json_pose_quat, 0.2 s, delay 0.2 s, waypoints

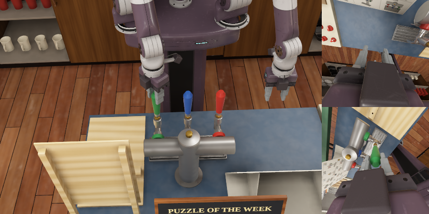R 386 -99 372, -1 -1 -100, -76 -65 1, 30. L 353 315 317, -1 0 -100, -1 -100 0, 44. Base. Camera 1235 -33 1326, -64 -4 -76, 0 100 -5
{"right": {"position": [0.386, -0.099, 0.372], "rotation": [0.004, 0.908, -0.418, -0.002], "gripper": 0.030}, "left": {"position": [0.353, 0.315, 0.317], "rotation": [0.001, -1.000, 0.006, 0.003], "gripper": 0.044}, "base": [0.000, 0.000, 0.000]}

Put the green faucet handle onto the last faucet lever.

{"right": {"position": [0.385, -0.099, 0.372], "rotation": [0.005, 0.626, -0.779, 0.001], "gripper": 0.000}, "left": {"position": [0.352, 0.315, 0.317], "rotation": [0.003, -1.000, 0.013, 0.001]}, "base": [0.001, 0.001, 0.001]}
